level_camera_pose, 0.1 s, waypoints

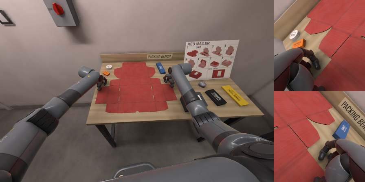R 258 615 586, 5 99 -15, -29 16 94, 23, tips 17 19 108, 26 74 109, 6 44 75, -13 40 67. L -276 616 558, -4 99 -14, -17 -15 -97, 23, tips 17 -19 108, 26 -73 109, 6 -44 75, -13 -40 67. Base. Head -10 50. Camera 618, 0 76 64, 100 0 0
R565654397505599485471516594023t500500500i500500500m500500500r500500500 L431654389496599486483485403023t500500500i500500500m500500500r500500500 B500500500 E500500

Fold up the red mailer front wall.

R565654387505599485471516594023r500501500 L431655380496599486483485403023t500500499i500499501m500499500
